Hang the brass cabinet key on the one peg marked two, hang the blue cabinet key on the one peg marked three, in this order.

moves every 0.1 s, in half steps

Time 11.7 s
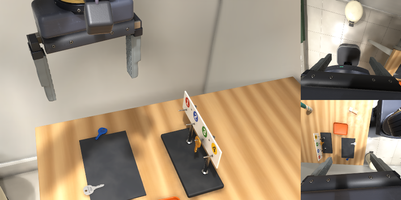C545 R481580334500600500409500458110e434537273 L346594352500600499591500542110e328544277

R500498497 L500498497
R502506499502496496500
R508516501502490490500
R514526504504484483500
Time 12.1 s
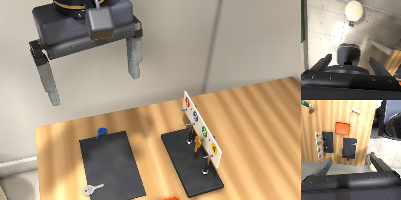C545 R483583334504600501411504454110e433537272 L346594352500600499591500542110e328544277

R518534506505478478493
R519538507505474472500
R521540506504472471491 L497500497
R521540506504472471500
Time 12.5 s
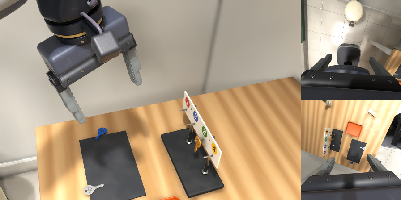C545 R487591336523597507424522438094e431538267 L346594352500600499591500542110e328544277

R521538506501472470491
R522536508501474470500 L500498497
R522538508500474469490
R522538508497474469500e484502493
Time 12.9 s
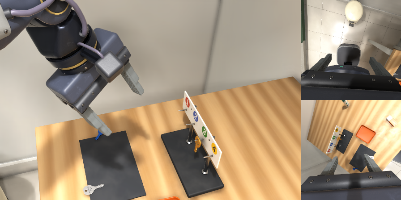C545 R492600338542590513444537426075e429538263 L346594352500600499591500542110e328544277

R522538508496476470491
R522538508496476470500
R524536506494476468491
R524536506493478467500
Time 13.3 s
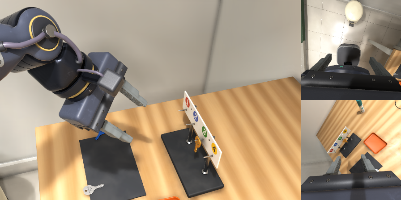C545 R496607340556581517464543417057e426538264 L346594352500600499591500542110e328544277

R525536508493480467491
R525536508490480466500
R526536507490480466491
R526536507489482468500
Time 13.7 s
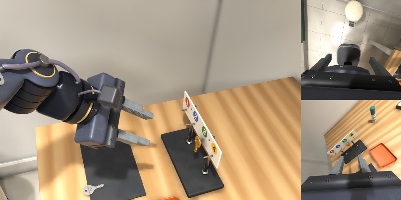C545 R502616342573565522490542410039e423537272 L346594352500600499591500542110e328544277

R526534507487484466500e483494579
R526534507486484468495e503496581
R526536507486484468500
R528532508487486466500
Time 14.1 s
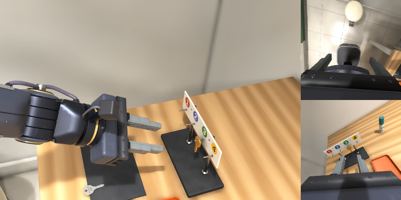C545 R508624344584549525509532406034e426536287 L346594352500600499591500542110e328543277

R530530511487486466500
R530528514486486465500
R532528513485488463500
R533528511485490463500
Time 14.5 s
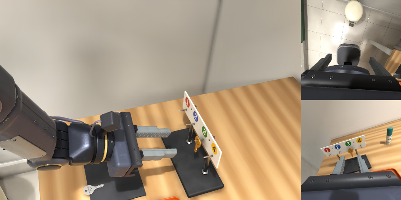C545 R513630347590532528523520405034e455540297 L346594352500600499591500542110e328543277

R533524509483492464500
R528518508485496466500
R519512505487498472500
R511506501492498481500
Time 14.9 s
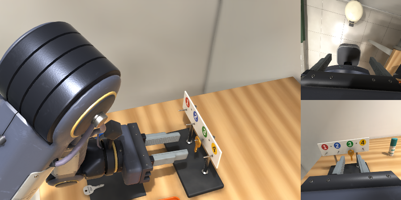C545 R519634349595514529529503404034e479554305 L346594352500600499591500542110e328544277

hold
hold
hold
R500500497
R504500499
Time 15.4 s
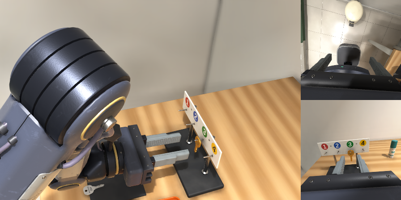C545 R520635349595511530530501405034e482557306 L346594352500600499591500542110e328543276

R514500501499500498500
R522498505
R529498507500498500500
R529498507
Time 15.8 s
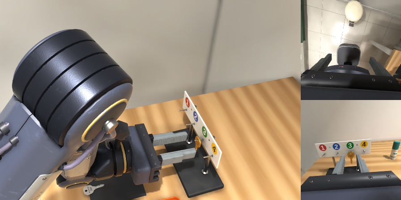C545 R524635351595510530530500405034e482557305 L346594352500600499591500542110e328543277

R524498504e506502492
R515498503
R508498501
hold
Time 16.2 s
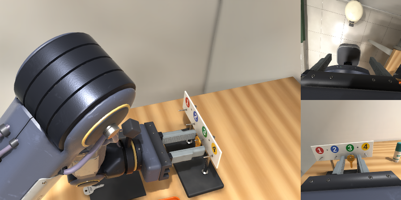C545 R528635352595510530531500405034e483557304 L346594352500600499591500542110e328543277

hold
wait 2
R497498497
R496496495
hold
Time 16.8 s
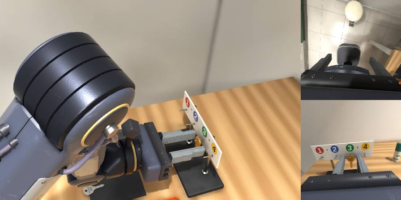C545 R528635351595510531531500405034e483557304 L346594352500600499591500542110e328543277

hold
hold
R500498497500500500479
hold
hold
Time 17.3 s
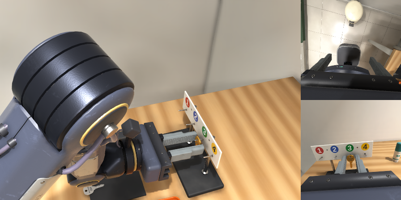C545 R528635351595511531531500405021e482557304 L346594352500600499591500542110e328543277

hold
hold
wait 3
R491496495
R482494494
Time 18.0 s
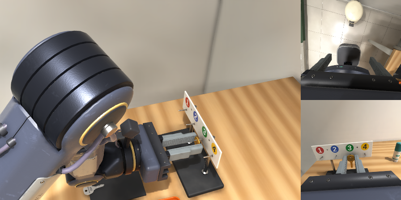C545 R527635351595511531531500405021e482556304 L346594352500600499591500542110e328543277

R475492492
R474492493
R472494508
R474496525
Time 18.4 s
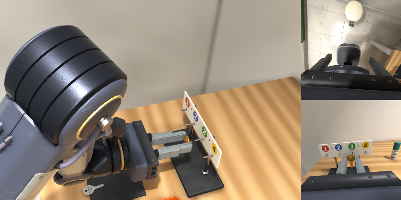C545 R522633352595511531531500405021e481556305 L346594352500600499591500542110e328543277

R479496541
R486498546
R498500535e515518511
R510502518
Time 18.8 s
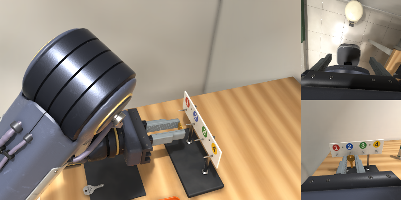C545 R520634360595511530530500405021e483559309 L346594352500600499591500542110e328543277

R511498504
R504498499
hold
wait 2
R503498497
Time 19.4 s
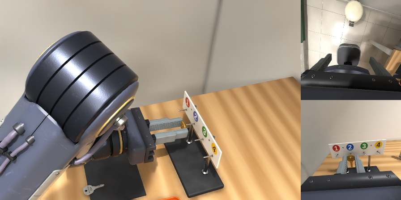C545 R521634361595511531531500405021e483559309 L346594352500600499591500542110e328544276

R507498499
R510500502
R510500502
R508500501
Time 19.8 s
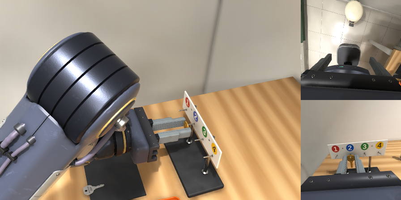C545 R523634361595510530531500405021e484560309 L346594352500600499591500542110e328544277

R508500501
R508500501
R508500501
R504500499
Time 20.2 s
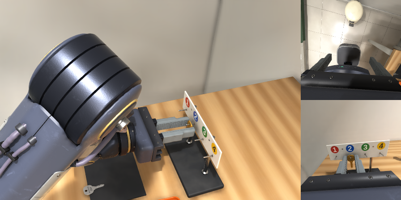C545 R525635362595511531531500405021e484560309 L346594352500600499591500542110e328544277

hold
R500498497
hold
R500498497500500500513
hold
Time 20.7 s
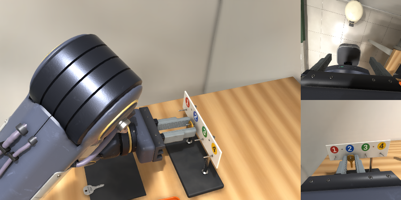C545 R525635362595511531531500405021e484560309 L346594352500600499591500542110e328544277

hold
hold
hold
hold
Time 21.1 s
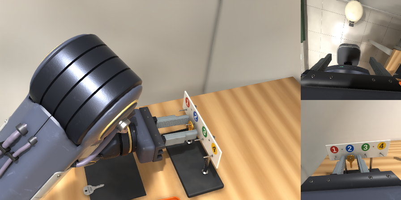C545 R525635362595511531531500405034e484560309 L346594352500600499591500542110e328544277

R486496493495500504500
R474494491486498509500
R461492491476496515500
R456494495471496519500
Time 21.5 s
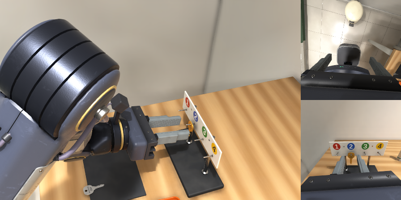C545 R521634361593519530532493406034e479555307 L346594352500600499591500542110e328544277

R453498497470494523500
R454502502468492524500
R453502506468490524500
R454504510470490523500
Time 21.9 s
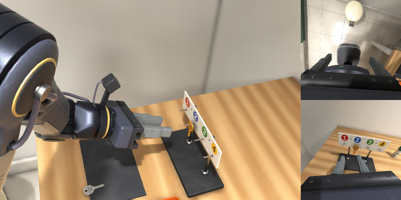C545 R511635362587540528540477411034e466546302 L346594352500600499591500542110e328544277

R455506512470488523500
R458508512470486523500
R458510515471486524500
R459510516471486524500
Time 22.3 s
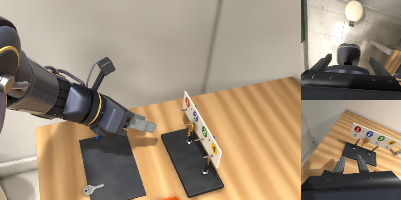C545 R501637365574562524554465423034e459542299 L346594352500600499591500542110e328544277

R460512515472484523500
R460512515475482523500
R460514518475480523500
R462516517474480525500
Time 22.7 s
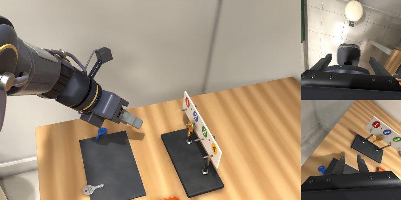C545 R493640369560578520569462438034e459542299 L346594352500600499591500542110e328544277

R462518517477480525500
R463516518478480526500
R463518518479478525500e536518514
R464520517479478525500
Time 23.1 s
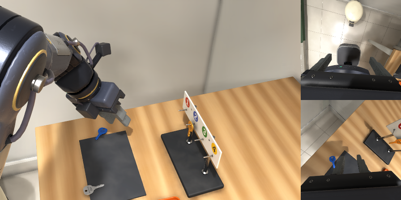C545 R485644373542590514584468456034e464545302 L346594352500600499591500542110e328544277

R467522517481476527500
R466522518483476527500
R467526517483476527500
R472528516486476527500
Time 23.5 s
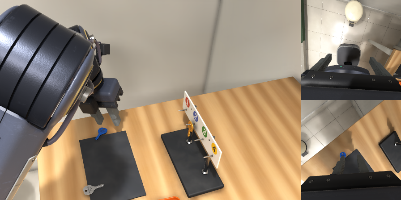C545 R478650378522597507595481475034e473551306 L346594352500600499591500542110e328544276

R475530513488476529500
R479530510489476527500
R487526506491480523500
R494520502494484518500e537538510
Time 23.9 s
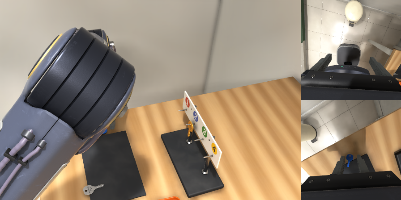C545 R475655380504600502599496489034e483559310 L346594352500600499591500542110e328544276

R497508500496490511500
hold
R497498497500500500500
hold
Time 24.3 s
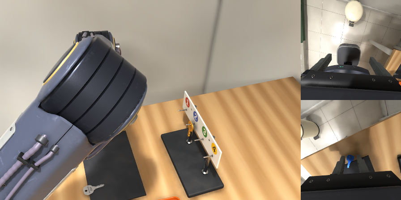C545 R475657380500600500600500494034e486562311 L346594352500600499591500542110e328544276

R499498498502500499497
R499500498502494499500
R496502498500488500500
R496504498500488500500
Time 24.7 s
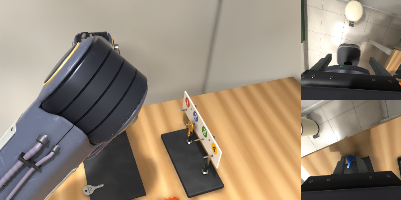C545 R474657380500600500600500499031e486563311 L346594352500600499591500542110e328544276

R496506498500490500500
R497506497500494500500
R499506498
R499506498
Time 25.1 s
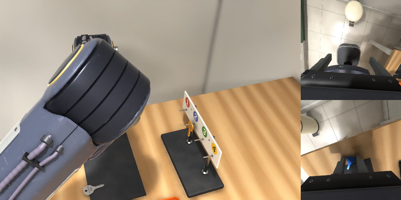C545 R474659380500600500600500503031e487564312 L346594352500600499591500542110e328544276

R499508498
R500508497
R500498497
hold
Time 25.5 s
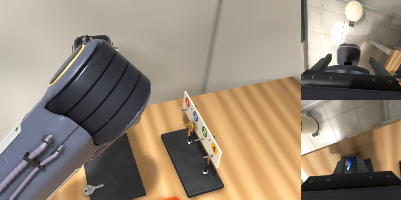C545 R474659380500600500600500503031e487564312 L346594352500600499591500542110e328544277

hold
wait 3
R499498498500500500482
hold
hold
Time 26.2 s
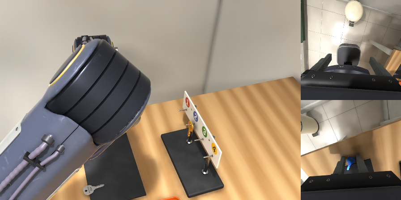C545 R474659380500600500600500503027e487564312 L346594352500600499591500542110e328544276

hold
hold
hold
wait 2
R500486494503504495500
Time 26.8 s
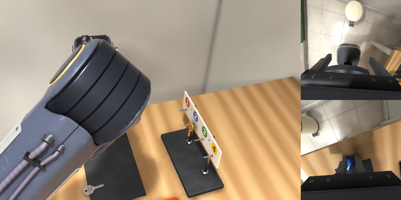C545 R474659380500600500600500502022e487564312 L346594352500600499591500542110e328544276

R504472492505512488500
R513462487507520481500
R519460482511524475500
R526460475512526471500
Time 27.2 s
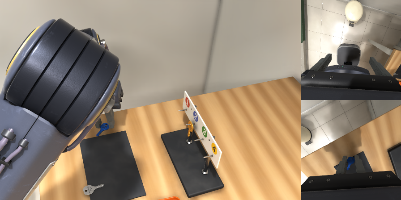C545 R477652378516599506598485487022e479556308 L346594352500600499591500542110e328544276

R527464473514526473500
R529468473515526474500
R532470470516526476500
R534472469518524475500
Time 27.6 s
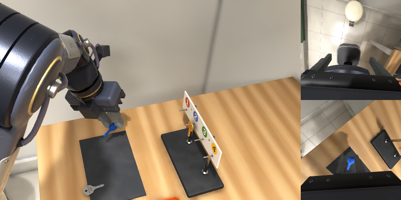C545 R483646373533594511591472469022e467546302 L346594352500600499591500542110e328544277

R534474469519524473500
R534476469521524475500
R535476470522524476500
R537476469523524475500
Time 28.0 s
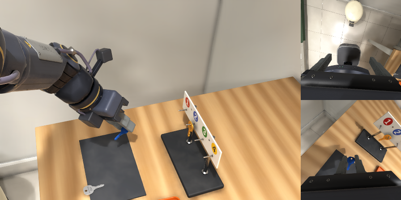C545 R491641366554583517576462447022e457541297 L346594352500600499591500542110e328544277

R537478469525522477500
R537480469525520477500
R538480471526520478500
R538482471528520477500
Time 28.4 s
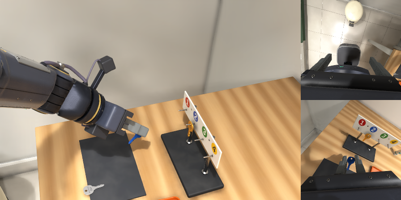C545 R500637360569569522560462430022e450539295 L346594352500600499591500542110e328544277

R541482471529518476500
R541484471529516478500
R542484470532516479500
R542484472532516479500
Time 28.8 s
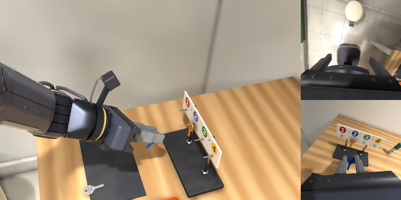C545 R508634354582552526546471416022e451539295 L346594352500600499591500542110e328544277

R543486477532514479500
R544488478533512477500
R544490478535510479500
R544492484535508479500
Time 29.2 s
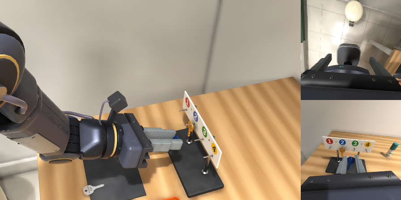C545 R518632351590532529535486407022e460542298 L346594352500600499591500542110e328544277

R541494489533508480500e581540513
R532496494529506481500
R519498497522504486500
R507498499512502493500
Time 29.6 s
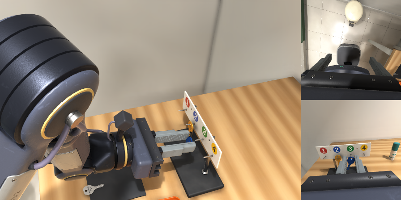C545 R523632350594517530531499405022e474550301 L346594352500600499591500542110e328544277

R502498499
hold
R500500497500500500500
hold
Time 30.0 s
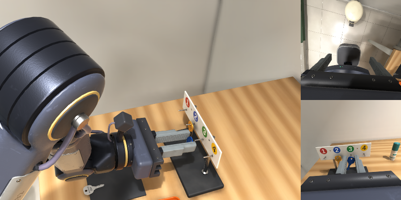C545 R524632350594516530530500405022e476551301 L346594352500600499591500542110e328544277

hold
R502498499
R504500502
R507500502
R507500502
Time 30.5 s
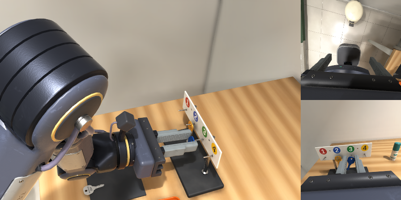C545 R525632351594516530530500405022e477552301 L346594352500600499591500542110e328544277

R508500501
R508500501
R508500501
R508500501
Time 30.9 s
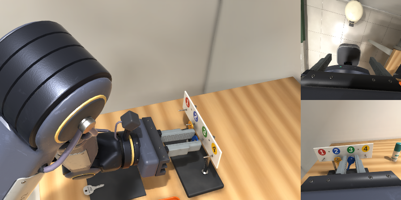C545 R527633352594516530530500405022e477552301 L346594352500600499591500542110e328544277

R508500501
R507500499
hold
hold
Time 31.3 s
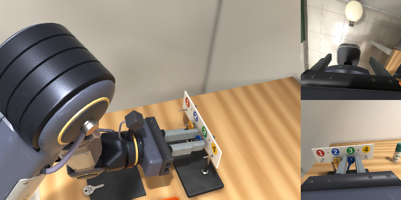C545 R528633352594516530530500405022e478553301 L346594352500600499591500542110e328544277

hold
R499498498500500500512
hold
hold
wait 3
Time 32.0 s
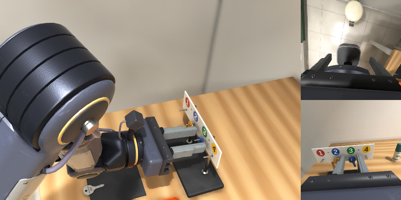C545 R528633352594516530530500405034e478553301 L346594352500600499591500542110e328544277

hold
hold
hold
R497498497
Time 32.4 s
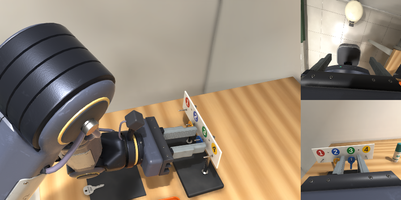C545 R528633352594516530530500405034e478553301 L346594352500600499591500542110e328544277

R491498495
R482494491
R467490486
R452484483502500499507
